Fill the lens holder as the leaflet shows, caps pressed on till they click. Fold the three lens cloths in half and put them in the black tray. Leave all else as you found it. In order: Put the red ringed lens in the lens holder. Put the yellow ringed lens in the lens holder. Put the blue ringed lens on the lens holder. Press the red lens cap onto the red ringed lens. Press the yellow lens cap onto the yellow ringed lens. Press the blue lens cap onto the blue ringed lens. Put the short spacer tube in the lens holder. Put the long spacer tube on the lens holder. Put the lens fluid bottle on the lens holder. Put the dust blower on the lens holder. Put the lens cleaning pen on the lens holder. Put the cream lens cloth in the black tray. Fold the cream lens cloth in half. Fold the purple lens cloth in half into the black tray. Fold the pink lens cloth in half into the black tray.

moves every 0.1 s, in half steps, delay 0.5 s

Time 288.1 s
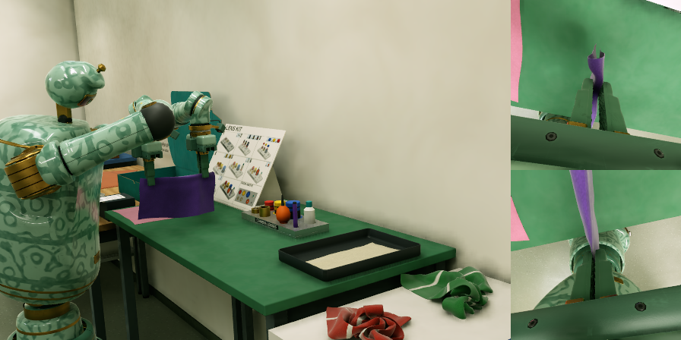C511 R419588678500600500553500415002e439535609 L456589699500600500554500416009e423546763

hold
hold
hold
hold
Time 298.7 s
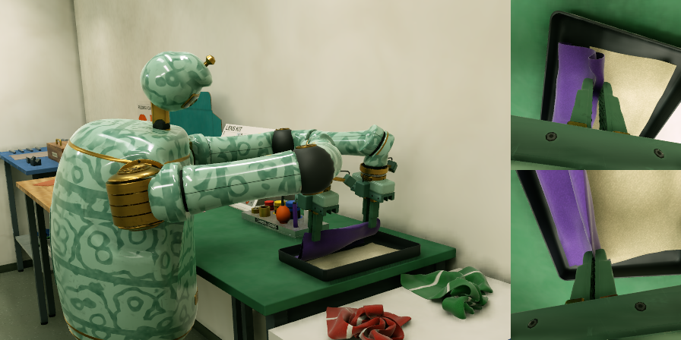C511 R531612594491599514553516417002e523555514 L569613615492599514553516416009e519561654

R513518479 L513520479504500502500
R510520481504500502500 L510522481504500502500
R508520482504502502500 L510520482504500502500
R506516485 L506516485
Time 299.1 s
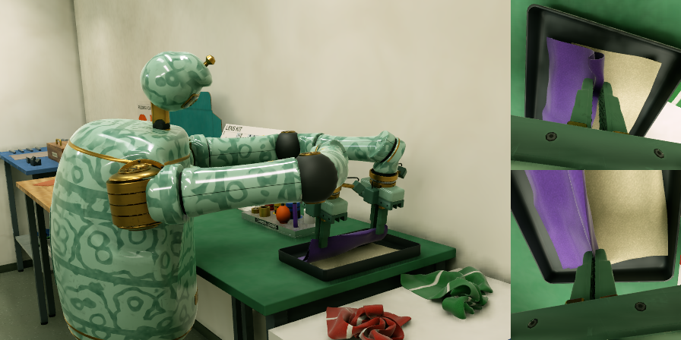C511 R535614588490598517553520417002e523557507 L572615609489598517552520417009e521562644

R504512491502500501500 L504510491
L501504498
hold
L498498499502500501500
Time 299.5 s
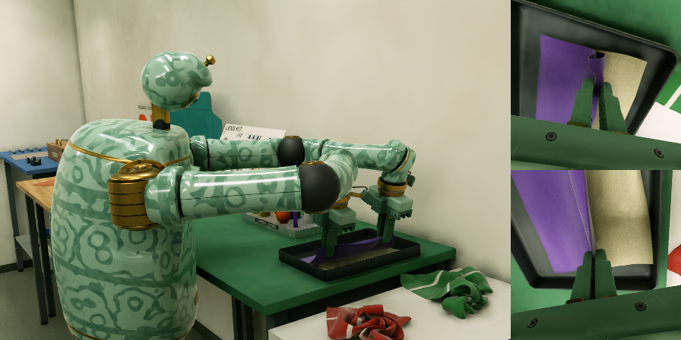C511 R537619583488597520552523418002e523561502 L575620605488597520552524418009e523565635

hold
hold
hold
R500502500 L500502500
